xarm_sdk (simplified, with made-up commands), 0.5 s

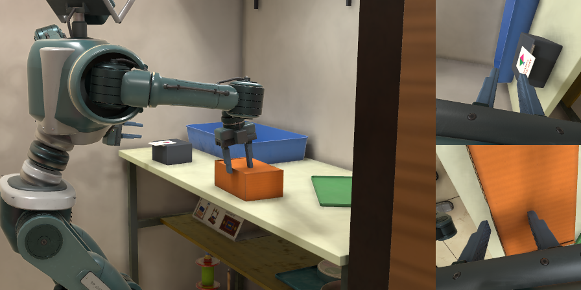R 477 -1 827, 15 1 -99, 99 2 15, 56. L 320 488 867, 97 17 -16, -15 -3 -99, 28. Base. Camera -309 -1651 1231, 39 90 -18, 92 -40 0
right.set_servo_cartesian([476.9, -1.4, 826.8, 171.1, -0.3, 91.3])
right.set_gripper_position(435)
left.set_servo_cartesian([320.1, 488.4, 866.6, -99.1, -0.4, -79.9])
left.set_gripper_position(220)
base.move(0.0, 0.0, 0.0)

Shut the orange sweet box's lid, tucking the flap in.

right.set_servo_cartesian([479.2, -0.7, 863.0, 171.6, -0.5, 91.2])
right.set_gripper_position(388)
left.set_servo_cartesian([333.9, 495.8, 834.6, -99.2, 0.3, -79.4])
base.move(0.1, 0.0, 0.0)
